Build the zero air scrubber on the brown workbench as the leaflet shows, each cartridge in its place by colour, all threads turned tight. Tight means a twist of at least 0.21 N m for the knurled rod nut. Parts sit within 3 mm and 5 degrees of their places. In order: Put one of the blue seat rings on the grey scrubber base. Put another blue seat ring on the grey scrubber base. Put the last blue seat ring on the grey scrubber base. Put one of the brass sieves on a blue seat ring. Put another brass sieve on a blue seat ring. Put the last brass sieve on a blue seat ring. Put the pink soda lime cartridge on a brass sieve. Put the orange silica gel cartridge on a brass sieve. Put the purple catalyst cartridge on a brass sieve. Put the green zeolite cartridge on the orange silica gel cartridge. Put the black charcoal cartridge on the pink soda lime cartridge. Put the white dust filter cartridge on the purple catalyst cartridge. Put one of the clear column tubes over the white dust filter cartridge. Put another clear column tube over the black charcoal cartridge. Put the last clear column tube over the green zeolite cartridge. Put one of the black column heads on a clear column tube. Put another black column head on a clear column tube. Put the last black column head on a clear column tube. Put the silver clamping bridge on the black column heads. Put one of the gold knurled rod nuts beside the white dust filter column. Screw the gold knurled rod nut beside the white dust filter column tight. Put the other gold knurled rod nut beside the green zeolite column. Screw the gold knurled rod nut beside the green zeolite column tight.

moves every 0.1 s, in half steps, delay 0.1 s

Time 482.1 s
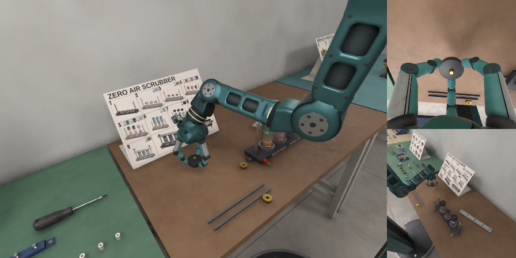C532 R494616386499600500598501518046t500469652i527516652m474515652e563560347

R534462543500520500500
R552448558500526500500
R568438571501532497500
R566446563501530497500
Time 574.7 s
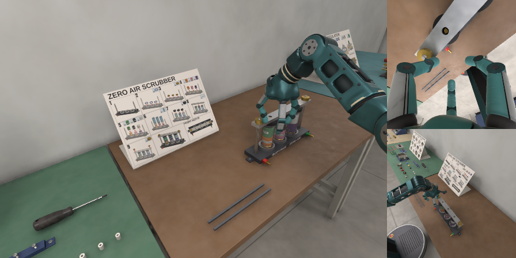C532 R561593394500600500575500434061t500463652i535520653m465520652e591556322

R501500479t500495501
hold
Rt500499500
hold
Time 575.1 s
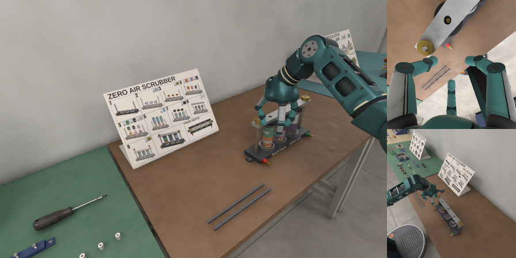C532 R560593391500600500575500434064t500460653i535520653m465520652e591556319

hold
R498500510
R496500518
R487500514
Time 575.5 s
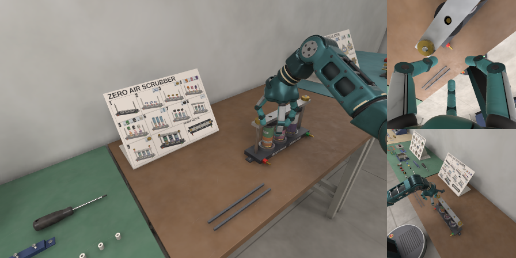C532 R560593392500600500575500434064t500460652i535520653m465520652e591556320

R478500509
R477500512t500496501
R479500520t500495501
R486498525t500493502
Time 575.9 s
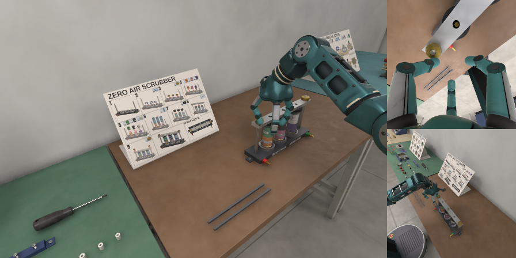C532 R556593394500600500575500434061t500464651i535520653m465520652e589556323

R492498529t500492502
R490500523t500492502
R486500516t500494501
R488500506t500499500
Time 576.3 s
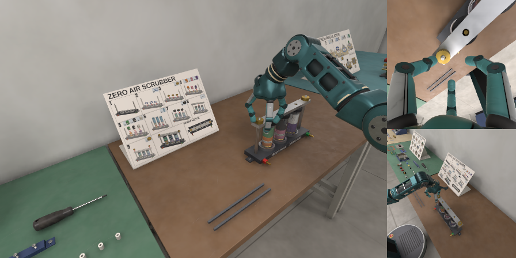C532 R553593398500600500575500434066t500457653i535520653m465520652e587554328

Rt500503499
R498500496
Rt500503499
hold
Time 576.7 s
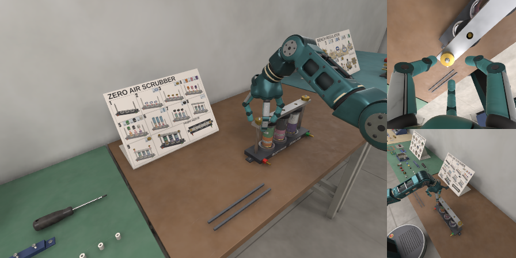C532 R552593399500600500575500434065t500458653i535520653m465520652e587554328

hold
R501486502t500505500i494497499m504497500
R500474500500496500500t500511500i490494499m509495500
R500476500500476500500t500512500i489494500m510494500
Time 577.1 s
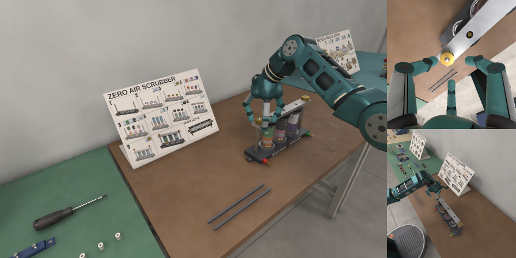C532 R552592399500600500575500434062t500461652i534520653m466519652e587554328

R500484500500454500500t500502499i497498499m503498499
R499492507500444500500t500511497i486492495m514492495
R498496514498442501500t500503500i498499500m503498500
R498498514497444499500t500506499i492495498m507496498
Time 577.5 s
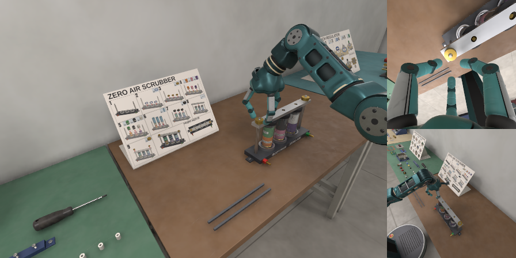C532 R551588399500600501591500458038t500472651i523513651m476514651e587553332

R499498516500444500500t500498502i504502503m497502503
R498500514500442500500t500504499i495497499m505497499
R498500514500444500500t500498501i504502502m497502502
R498508514500444500500
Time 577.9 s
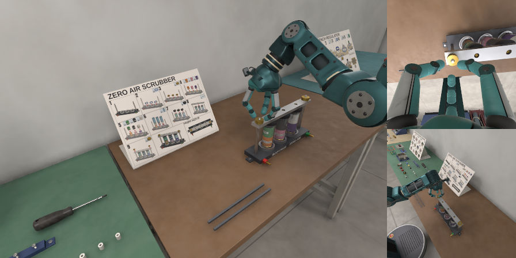C532 R551588402500600500600500501030t500476652i519511651m480511651e585549341

R499518512498444501500
R499526507498444501500
R499526503500448500500
R499516498500466500500
